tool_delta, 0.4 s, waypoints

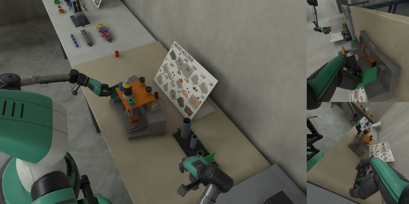R 124 859 411, 1 100 2, -39 -1 92, 58, tips 15 10 125, 24 84 126, 6 84 125, -10 41 66, -21 40 60. L -252 1042 1038, 79 46 41, -47 3 88, 0, tips 16 -38 124, 24 -54 125, 5 -52 125, -10 -43 56, -22 -41 51. Base. Camera 1168, 0 74 67, 100 1 0

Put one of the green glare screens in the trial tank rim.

R500500500500500500499t500500500i500500500m500500500r500499499l499500499 L495498515509507511500t502482493i498509496m500509495r500500500l501501501
